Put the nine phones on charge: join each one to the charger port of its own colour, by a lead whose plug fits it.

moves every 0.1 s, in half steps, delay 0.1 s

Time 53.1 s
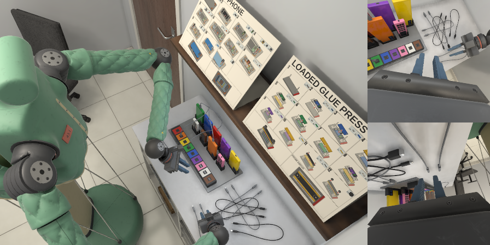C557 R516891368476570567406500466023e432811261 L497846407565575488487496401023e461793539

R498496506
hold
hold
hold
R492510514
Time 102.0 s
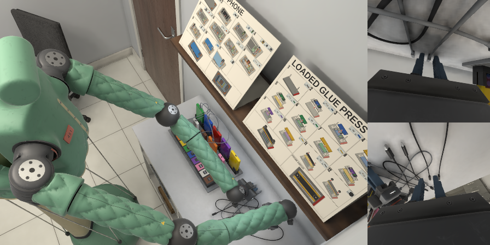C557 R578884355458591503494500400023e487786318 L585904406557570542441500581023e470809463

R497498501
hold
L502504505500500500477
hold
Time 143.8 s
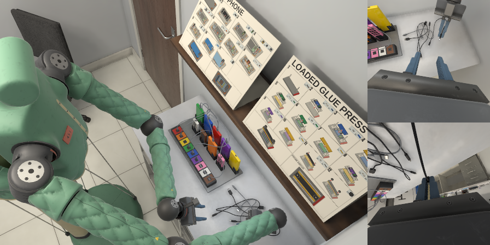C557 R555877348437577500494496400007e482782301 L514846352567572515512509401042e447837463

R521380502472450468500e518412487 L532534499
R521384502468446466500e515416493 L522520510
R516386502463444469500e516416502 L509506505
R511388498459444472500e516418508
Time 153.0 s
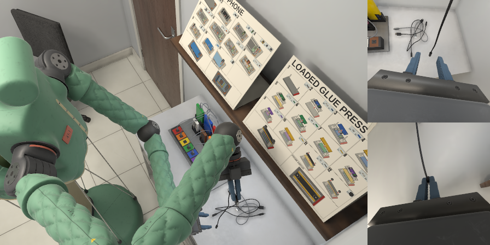C557 R538753338514571430598500519007e460683275 L519853347569571514520500402042e445839458

hold
hold
hold
hold
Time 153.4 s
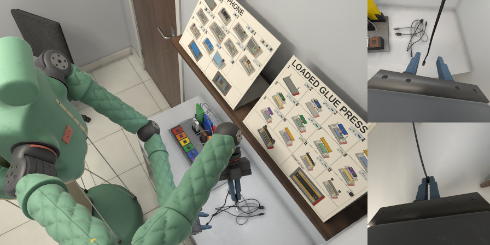C557 R538753338514571430598500519007e460683275 L519853347569571514520500402042e445839458

hold
hold
hold
hold
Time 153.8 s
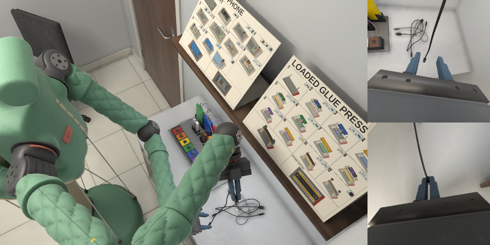C557 R538753338514571430598500519007e460683275 L519853347569571514520500402042e445839458

hold
hold
hold
hold
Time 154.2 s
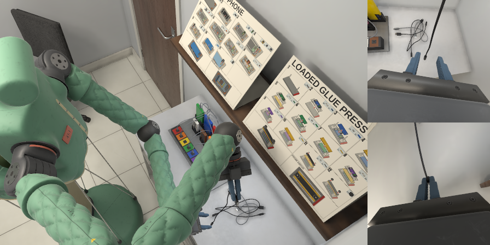C557 R538753338514571430598500519007e460683275 L519853347569571514520500402042e445839458

hold
hold
hold
hold
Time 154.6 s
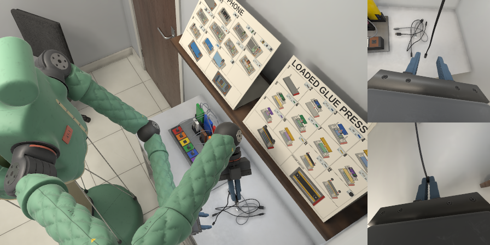C557 R538753338514571430598500519007e460683275 L519853347569571514520500402042e445839458

hold
hold
hold
hold
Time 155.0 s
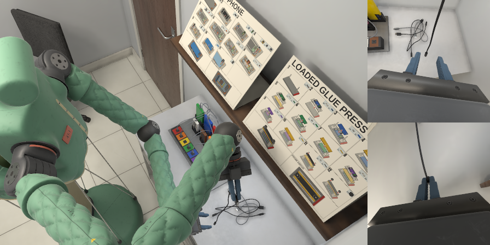C557 R538753338514571430598500519007e460683275 L519853347569571514520500402042e445839458

hold
hold
hold
hold
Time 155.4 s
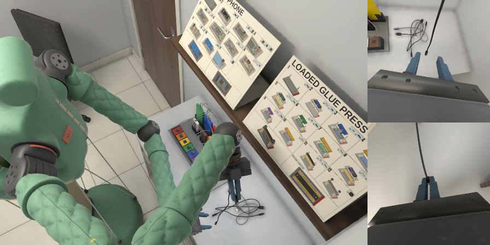C557 R538753338514571430598500519007e460683275 L519853347569571514520500402042e445839458

hold
hold
hold
hold
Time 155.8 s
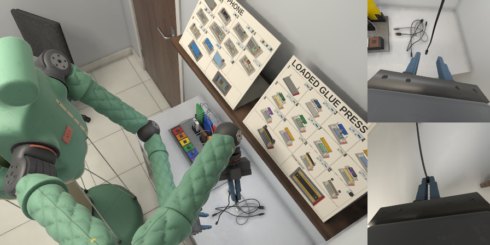C557 R538753338514571430598500519007e460683275 L519853347569571514520500402042e445839458

hold
hold
hold
hold
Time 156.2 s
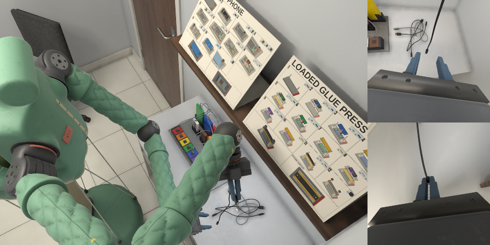C557 R538753338514571430598500519007e460683275 L519853347569571514520500402042e445839458

hold
hold
hold
hold
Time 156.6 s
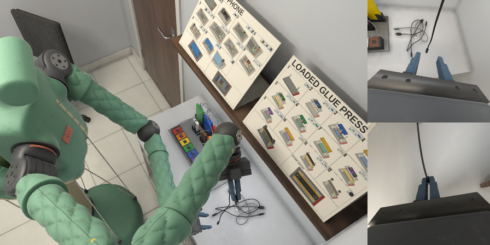C557 R538753338514571430598500519007e460683275 L519853347569571514520500402042e445839458

hold
hold
hold
hold
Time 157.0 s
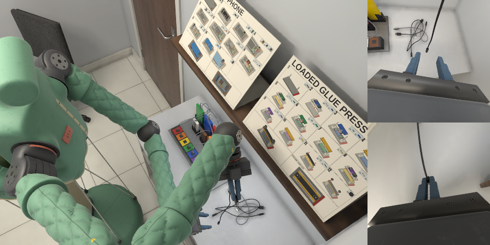C557 R538753338514571430598500519007e460683275 L519853347569571514520500402042e445839458

hold
hold
hold
hold
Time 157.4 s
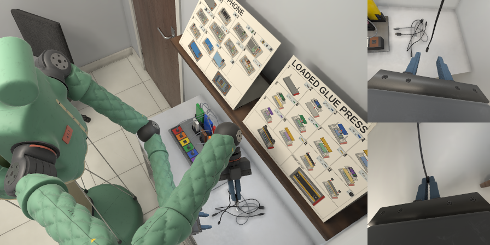C557 R538753338514571430598500519007e460683275 L519853347569571514520500402042e445839458

hold
L509516505499500502500
L521536508498500506500
L530550511497500507500
R497496503 L531546510498500506500
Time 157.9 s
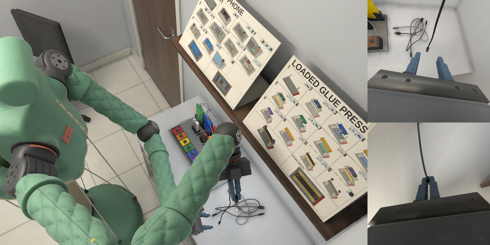C557 R537752338514571430598500519007e460683275 L522857348568572514520500402042e444839458

L532548510499500504500
L532544510e507492492
L531538510
L525528507
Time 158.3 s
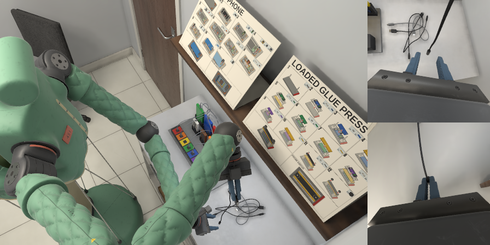C557 R538752338514571430598500519007e459683275 L529867350566574513520500402042e444840459

L513516505
hold
hold
hold
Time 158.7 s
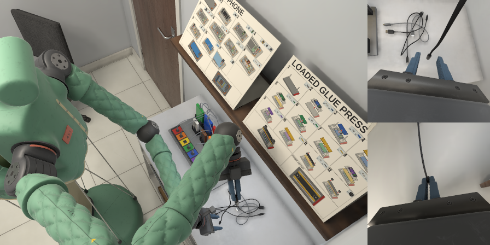C557 R537752338514571430598500519007e459683275 L533872350566574513520500402042e444840459

hold
L503498503
L507498505502500501500
hold
hold
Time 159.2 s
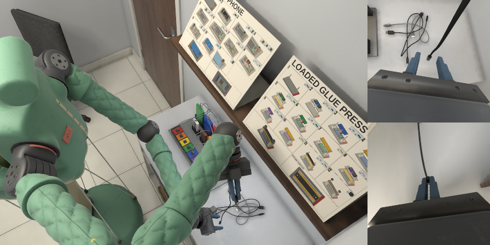C557 R537752338514571430598500519007e459683275 L534872351566574513520500402042e444839459

L497496501
hold
L497496501498502499460
L497496501498502499460
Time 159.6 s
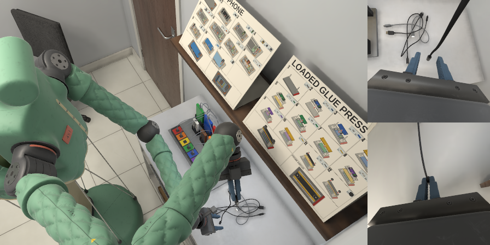C557 R537752338514571430598500519007e459683275 L534872351566574513520500402042e445839458

L499496504500500500460
L499496502500500500466
hold
hold
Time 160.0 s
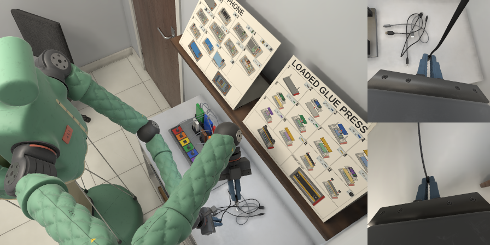C557 R537752338514571430598500519007e459683275 L534872351566574513519500402008e445839459

L497494503
R493504506 L495484513
R491514514e515508512 L494472526500502500500
R484542526502498501500e522518515 L493450551502504501500
R474570539504496501500e532530517 L493430574502508501500e519490569
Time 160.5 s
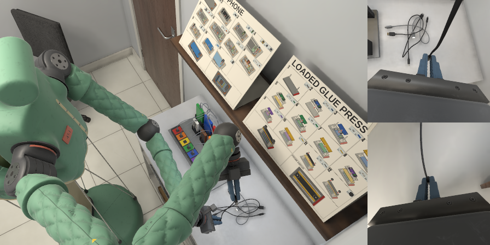C557 R537754338514571431598500519007e460683276 L533869353566574512518500402008e445839461

R466598549506496502500e540546518 L493418596502512501500e520486593
R465612557509496504500e545556522 L492416604502514501500e518484605
R468618563514494508500e548562525 L492422610502518501500e513482612
R473616567516494508500e548566527 L491428612502520501500e507480616
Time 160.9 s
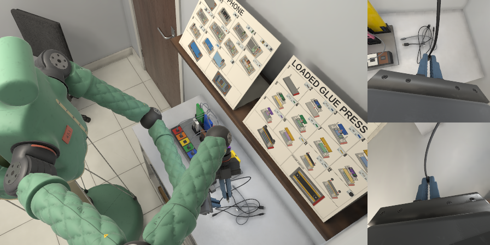C557 R531773348515573434598501522007e466690279 L532854370566575508511501401008e447838481

R476618570522494510500e549570529 L493430619502522501500e501474627
R480620576525492512500e547576529 L492436621502524501500e495470631
R485616580529492513500e543580527 L493442626500526500500e487466636
R488614581533494515500e540586524 L494450624500526500500e478464635
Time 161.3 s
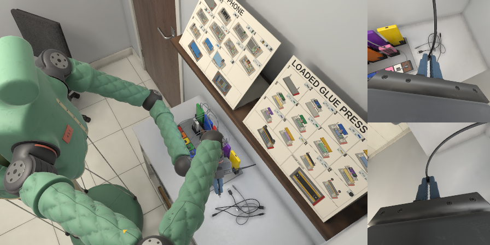C557 R527798361512583445596504527007e475702285 L530841394566575498495502400008e447833507

R493612581539494517500e533592519 L495452625500526500500e470458634
R495612581542494518500e527598513 L494456624498528499500e463452636
R495610581546494520500e521602508 L492462623498530499500
R495608580550496521500e515608506 L490466627499530497500
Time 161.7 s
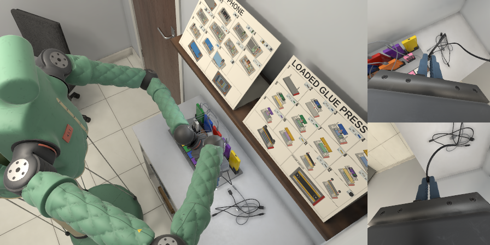C557 R525822378502595468594509533007e481719288 L529832419565575485476502403008e440825536

R495610580553496523500e509620499 L489470631497530497500
R492608576555498523500e501628498 L485480629496532499500
R491606569558498522500e494630498 L484492627496534499500
R488608564561498521500e486636497 L481512623497534497500
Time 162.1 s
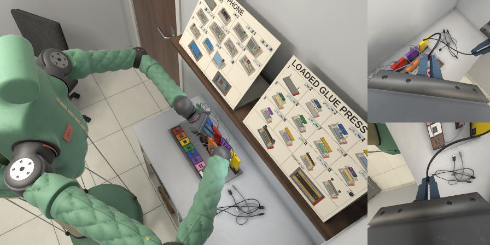C557 R524845395486599503591512539007e482741287 L527826446561573470455501411008e425811565

R485612556561498519500e473650492 L478542614497532497500
R482606547558500516500e465646495 L479566595496530499500
R472616534555498512500e459652501 L481600568498526499500
R471614525550496510500e456644509 L486618542498518499500
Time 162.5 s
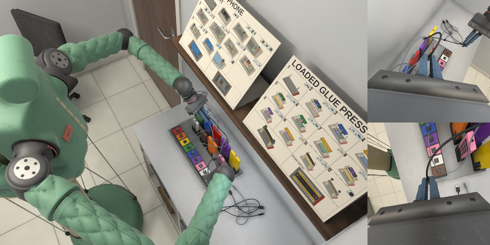C557 R521867407472587541589508544007e477768284 L523834469554572455436500423008e406799585

R494588521535494505500 L491624518500512500500
R521558523521494502500 L495616507
R534526524 L496590500
R532510518 L496558499
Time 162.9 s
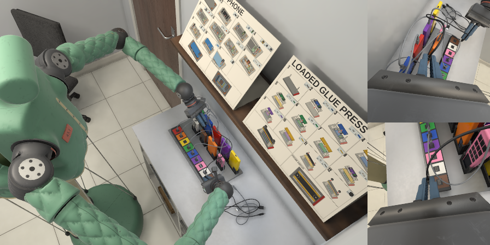C557 R520886413465572560587501549007e471790288 L521858475549571449429499430008e400803586

R520498510 L496528499
R507496503 L494512498
hold
R501496498501500498500
